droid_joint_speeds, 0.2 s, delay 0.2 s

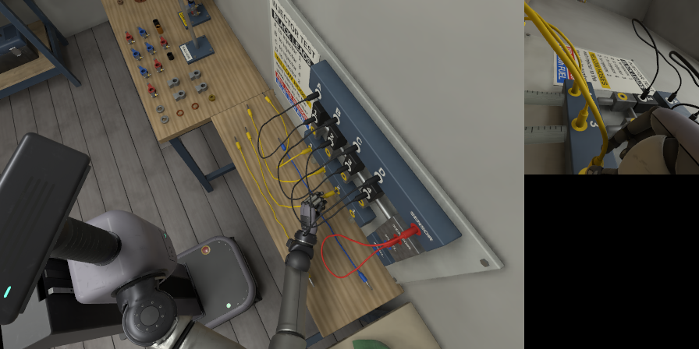R joints 70 57 76 105 -90 36 -61, 561 -53 948, 91 28 -31, 0 74 67, 9, tips 13 24 104, 13 54 106, 5 36 62, -8 34 55. Torso joints 776. Base. Camera 342 -254 1819, 10 38 -92, 89 -44 -8

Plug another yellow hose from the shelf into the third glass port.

[-0.01, 0.00, 0.01, 0.00, 0.01, -0.01, 0.01, 0.89, 0.000, 0.000, 0.000, 0.000, 0.000, 0.000, 0.000, 0.000, 0.000, 0.000, 0.000, 0.000, -0.001, 0.000, 0.000, 0.00]
